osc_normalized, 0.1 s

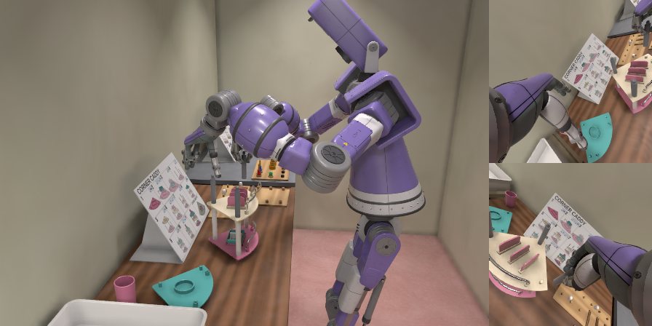R 423 -97 1066, 0 -1 -100, 98 21 0, 9, tips 15 33 124, 24 55 125, 6 58 125, -10 43 56. L 477 317 1172, 0 0 -100, -82 57 0, 96, tips 15 12 123, 24 -105 124, 6 -106 125, -10 -41 66. Base. Camera 202 1408 1566, 14 -94 -32, -99 -14 -1

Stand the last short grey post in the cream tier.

[-0.017, 0.049, -0.020, -0.004, 0.005, 0.029, 1.00, 0.000, 0.000, 0.000, 0.000, 0.000, 0.000, 0.000, 0.000, 0.000, 0.000, 0.000, 0.000, 0.000, 0.000, 0.000, 0.000, 0.000, 0.000, -1.00, 0.000, 0.000, 0.000, 0.000, 0.000, 0.000, 0.000, 0.000, 0.000, 0.000, 0.000, 0.000, 0.000, 0.000, 0.000]
